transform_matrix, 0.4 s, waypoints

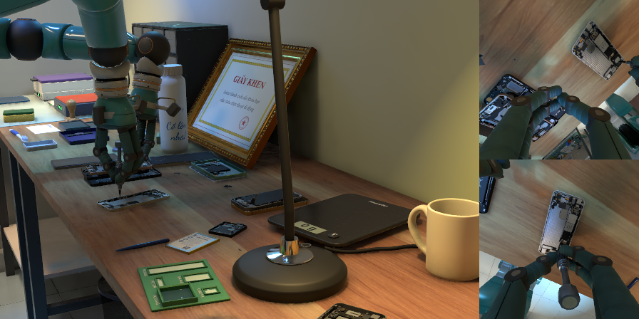R 493 -79 67, 0 0 -100, 52 -85 0, 3, tips 0 -9 145, 12 9 146, -12 13 146. L 563 49 57, -29 -12 -95, -70 -65 29, 0, tips 0 6 145, 12 -4 146, -12 -3 146. Base. Camera 172 -1256 391, 43 87 -25, 90 -45 -2
right matrix: 0.852 0.523 0.003 0.493 0.523 -0.852 0.001 -0.079 0.003 0.001 -1.000 0.067; gripper: 0.003; thumb: 0.000 -0.009 0.145; index: 0.012 0.009 0.146; middle: -0.012 0.013 0.146
left matrix: 0.656 -0.699 -0.285 0.563 -0.747 -0.654 -0.116 0.049 -0.105 0.289 -0.951 0.057; gripper: 0.000; thumb: 0.000 0.006 0.145; index: 0.012 -0.004 0.146; middle: -0.012 -0.003 0.146
base: 0.000 0.000 0.000

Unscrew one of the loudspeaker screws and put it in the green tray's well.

right matrix: 0.985 0.174 0.005 0.495 0.174 -0.985 0.001 -0.079 0.005 0.000 -1.000 0.060; gripper: 0.000; thumb: 0.000 0.011 0.135; index: 0.012 -0.001 0.142; middle: -0.012 -0.009 0.135
left matrix: 0.656 -0.699 -0.286 0.562 -0.747 -0.654 -0.116 0.049 -0.106 0.290 -0.951 0.056; thumb: 0.000 0.004 0.144; index: 0.012 -0.002 0.145; middle: -0.012 -0.002 0.146
